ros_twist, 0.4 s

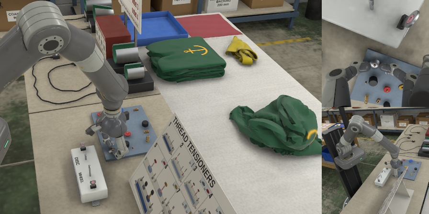R 463 271 890, -2 3 -100, -62 78 4, 20, tips 0 -24 158, 30 124 157, 0 20 160, -30 123 158. Base. Camera 604 -798 1872, 2 81 -59, 100 1 5

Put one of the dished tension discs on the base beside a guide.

twist: {linear: {x: 0.000, y: 0.000, z: 0.000}, angular: {x: 0.00, y: 0.00, z: 0.00}}
gripper: {position: 0.005}
thumb: {thumb_x: 0.000, thumb_y: 0.003, thumb_z: 0.000}
index: {index_x: 0.000, index_y: -0.016, index_z: 0.013}
middle: {middle_x: 0.000, middle_y: -0.001, middle_z: 0.001}
ring: {ring_x: 0.000, ring_y: -0.015, ring_z: 0.013}
cmd_vel: {linear: {x: 0.000, y: 0.000}, angular: {z: 0.000}}
